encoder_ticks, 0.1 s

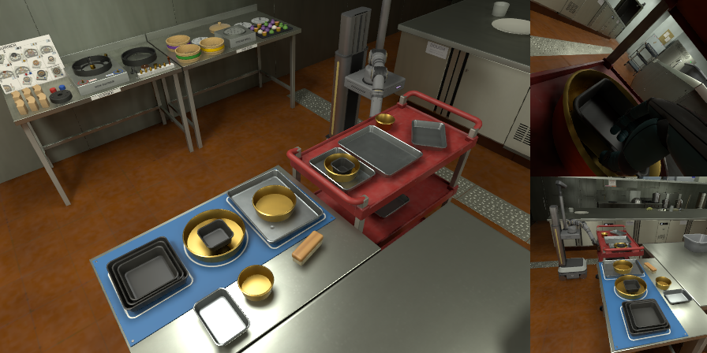R joints 46 80 -1 61 88 33 -122, 531 -343 585, 19 0 -98, 98 0 19, 24, tips 13 21 104, 17 57 106, 3 58 105. Torso joints 435. Base. Camera 1538 -1880 1990, -63 41 -66, 58 81 -5
2577,2957,2038,2740,3049,2428,658,24,13,21,104,17,57,106,3,58,105,435,0,0,2048

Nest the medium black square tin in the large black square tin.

2551,3016,2012,2659,3013,2421,729,25,13,20,104,17,57,106,3,57,105,435,0,0,2048
